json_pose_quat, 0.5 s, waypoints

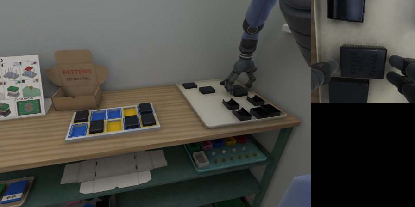R -338 -901 35, 0 0 -100, 100 -3 0, 84, tips 0 -54 176, 15 53 178, -15 53 178. Base. Camera 337 -80 498, -20 -85 -49, -97 24 -2
{"arm": {"position": [-0.338, -0.901, 0.035], "rotation": [0.000, -0.717, -0.697, 0.003], "gripper": 0.084, "thumb": [0.000, -0.054, 0.176], "index": [0.015, 0.053, 0.178], "middle": [-0.015, 0.053, 0.178]}, "base": [0.000, 0.000, 0.000]}

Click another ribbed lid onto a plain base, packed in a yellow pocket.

{"arm": {"position": [-0.338, -0.902, 0.034], "gripper": 0.072, "thumb": [0.000, -0.047, 0.176], "index": [0.015, 0.046, 0.178], "middle": [-0.015, 0.046, 0.178]}}
